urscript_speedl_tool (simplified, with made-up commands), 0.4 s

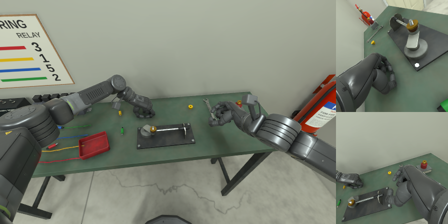R 152 398 360, -71 64 28, 37 0 93, 15, tips 17 26 106, 17 68 108, 6 44 74, -10 40 66, -22 39 60. L -113 548 485, 1 100 0, -100 1 -4, 2, tips 17 -34 107, 19 -57 106, 6 -45 63, -10 -43 56, -22 -42 51. Head 2 45. Camera 1405, 0 72 69, 100 0 0

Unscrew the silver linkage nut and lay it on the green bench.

right: speedl(in_tool([0.000, 0.000, 0.000, 0.00, 0.00, 0.00]), a=5)
right: rq_move(215)
right: set_thumb([0.000, 0.000, 0.000])
right: set_index([0.000, 0.000, 0.000])
right: set_middle([0.000, 0.000, 0.000])
right: set_ring([0.000, 0.000, 0.000])
right: set_little([0.000, 0.000, 0.000])
left: speedl(in_tool([-0.001, -0.001, -0.007, 0.01, 0.00, 0.00]), a=5)
left: rq_move(255)
left: set_thumb([0.001, -0.003, 0.000])
left: set_index([0.000, 0.000, 0.000])
left: set_middle([0.000, 0.000, 0.000])
left: set_ring([0.000, 0.000, 0.000])
left: set_little([0.000, 0.000, 0.000])
set_head([0.00, 0.00])
